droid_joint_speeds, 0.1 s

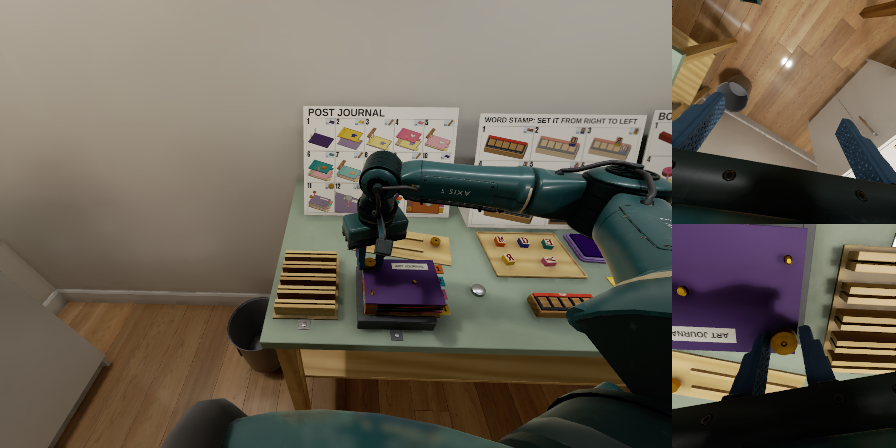R joints 70 54 -80 107 -103 87 -120, 437 -240 92, 1 0 -100, 13 99 0, 30. L joints 0 125 27 111 -47 99 -147, 321 329 415, 0 0 -100, 0 100 0, 110. Torso joints 406. Base. Head -22 42. Camera 107 -31 540, 69 -28 -67, -37 -93 0

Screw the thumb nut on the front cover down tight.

[-0.02, 0.01, 0.02, 0.00, -0.01, 0.00, 0.08, 0.98, 0.00, 0.00, 0.00, 0.00, 0.00, 0.00, 0.00, 0.00, 0.000, 0.000, 0.000, 0.00, 0.00, 0.00]
